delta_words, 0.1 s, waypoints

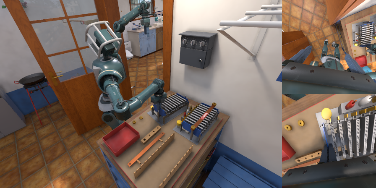R 74 656 747, 0 100 0, 83 0 56, 2. L 29 235 1233, 0 100 0, 14 0 -99, 110. Base. Camera 1683, -5 57 82, 100 9 0

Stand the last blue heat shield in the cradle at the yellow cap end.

R down 18 tipaway 0 close 2 L right 0 B499500500
